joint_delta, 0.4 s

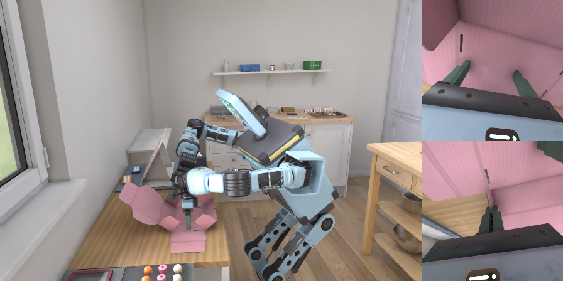R joints 142 24 -113 103 -98 72 -85, 568 -112 870, 36 -9 -93, 26 97 1, 3. L joints 131 18 -106 90 -83 76 -125, 534 59 815, 1 0 -100, -26 -97 0, 94. Torso joints 322. Base. Camera 820 1339 1567, -29 -92 -27, -95 31 -3

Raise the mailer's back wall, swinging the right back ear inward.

R496493493586463511592501 L491493488494488495507501 B500500500
